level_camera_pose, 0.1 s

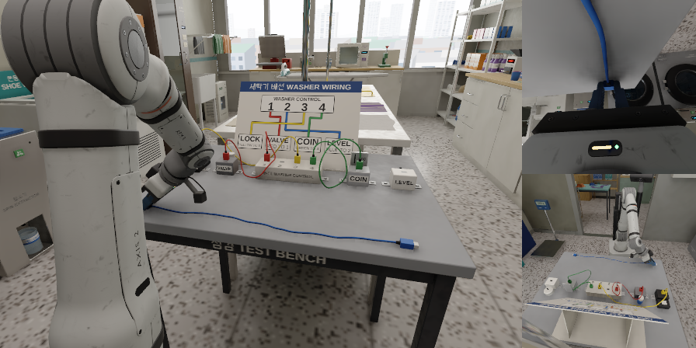R -305 358 655, -67 71 21, -30 0 -96, 17. Camera 373, -1 40 92, 100 3 0
R424589414433571521470500404017

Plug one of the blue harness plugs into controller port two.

R424589414433571521470501404000
